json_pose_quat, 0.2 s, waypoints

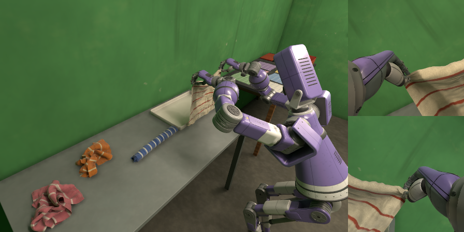R 644 -172 1194, 70 0 -71, 71 0 70, 0, tips 15 44 122, 21 57 124, 5 55 124, -13 53 122. L 644 121 1195, 70 0 -71, -71 0 -70, 0, tips 16 -42 123, 21 -57 125, 4 -55 125, -12 -51 122. Base. Camera 20 1061 1702, 53 -64 -56, -75 -66 5
{"right": {"position": [0.644, -0.172, 1.194], "rotation": [0.269, 0.653, 0.655, 0.269], "gripper": 0.000, "thumb": [0.015, 0.044, 0.122], "index": [0.021, 0.057, 0.124], "middle": [0.005, 0.055, 0.124], "ring": [-0.013, 0.053, 0.122]}, "left": {"position": [0.644, 0.121, 1.195], "rotation": [0.269, -0.655, 0.653, -0.269], "gripper": 0.000, "thumb": [0.016, -0.042, 0.123], "index": [0.021, -0.057, 0.125], "middle": [0.004, -0.055, 0.125], "ring": [-0.012, -0.051, 0.122]}, "base": [0.000, 0.000, 0.000]}

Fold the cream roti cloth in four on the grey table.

{"right": {"position": [0.642, -0.172, 1.184], "rotation": [0.261, 0.656, 0.658, 0.261], "thumb": [0.016, 0.053, 0.119], "index": [0.021, 0.049, 0.121], "middle": [0.005, 0.053, 0.123]}, "left": {"position": [0.641, 0.122, 1.185], "rotation": [0.262, -0.657, 0.657, -0.260], "thumb": [0.017, -0.054, 0.119], "index": [0.021, -0.047, 0.122], "middle": [0.004, -0.053, 0.123]}}
